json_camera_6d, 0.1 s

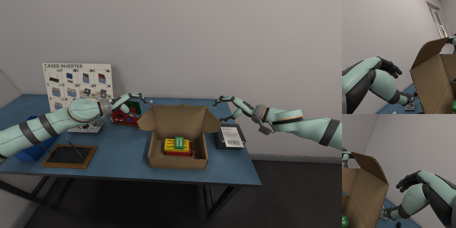R 187 -9 516, -71 34 62, -34 -93 12, 50, tips 13 8 104, 18 70 105, 3 71 105. L -119 -22 534, 74 39 56, -41 91 -10, 50, tips 13 -8 105, 18 -70 105, 4 -70 105. Base. Camera 570, -1 -74 -67
{"right": {"position": [0.187, -0.009, 0.516], "rotation": [-0.617, 0.131, -0.776, -0.344, -0.932, 0.116], "gripper": 0.050, "thumb": [0.013, 0.008, 0.104], "index": [0.018, 0.070, 0.105], "middle": [0.003, 0.071, 0.105]}, "left": {"position": [-0.119, -0.022, 0.534], "rotation": [0.543, 0.155, -0.826, -0.406, 0.909, -0.096], "gripper": 0.050, "thumb": [0.013, -0.008, 0.105], "index": [0.018, -0.070, 0.105], "middle": [0.004, -0.070, 0.105]}, "base": [0.000, 0.000, 0.000]}

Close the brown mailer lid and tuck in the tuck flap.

{"right": {"position": [0.187, -0.016, 0.523], "rotation": [-0.577, 0.017, -0.816, -0.361, -0.902, 0.236], "gripper": 0.051, "thumb": [0.013, 0.008, 0.104], "index": [0.018, 0.071, 0.105], "middle": [0.003, 0.071, 0.105]}, "left": {"position": [-0.120, -0.027, 0.538], "rotation": [0.503, 0.045, -0.863, -0.429, 0.880, -0.203], "gripper": 0.050, "thumb": [0.013, -0.008, 0.105], "index": [0.018, -0.070, 0.105], "middle": [0.004, -0.070, 0.105]}, "base": [0.000, 0.000, 0.000]}
